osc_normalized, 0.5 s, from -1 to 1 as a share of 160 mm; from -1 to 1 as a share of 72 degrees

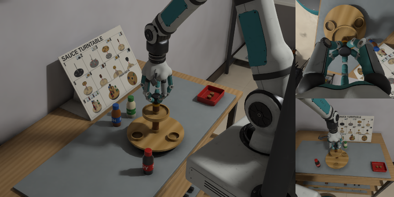R 519 -39 212, 0 0 -100, 96 -26 0, 29, tips 0 -23 146, 22 -7 146, 13 18 146, -13 19 146, -21 -7 146. Base. Camera -256 758 931, 60 -58 -55, -70 -72 0

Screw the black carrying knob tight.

[0.004, 0.003, 0.000, -0.001, 0.001, -0.774, 0.82, 0.000, 0.000, 0.000, 0.000, 0.000, 0.000, 0.000, 0.000, 0.000, -0.006, -0.009, 0.004, 0.000, 0.000, 0.000, 0.000, 0.000, 0.000]
